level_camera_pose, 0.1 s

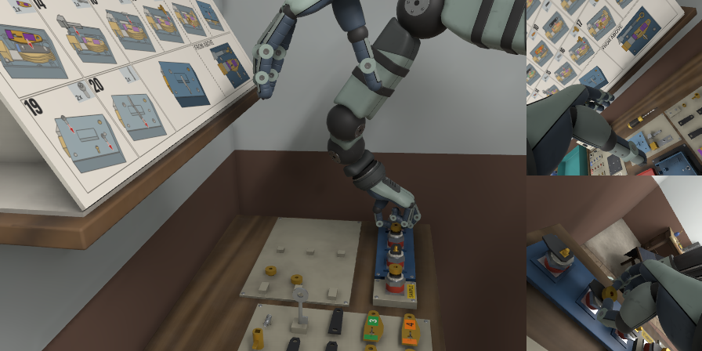R 237 467 917, 0 100 0, 97 0 -25, 9, tips 15 24 90, 15 53 92, 5 38 54, -8 36 48. L 48 87 478, 0 100 0, 100 0 -9, 81, tips 13 10 103, 18 -89 104, 3 -89 105, -11 -90 102. Base. Camera 1320, -2 34 94, 100 6 0
R559617479500600500597500475009t500500500i500500500m500500500r500500500 L512522370500600500600500491081t500500500i500500500m500500500r500500500 B500500500

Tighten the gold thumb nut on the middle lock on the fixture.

R559617480500600500585500448006t500501500i500499500
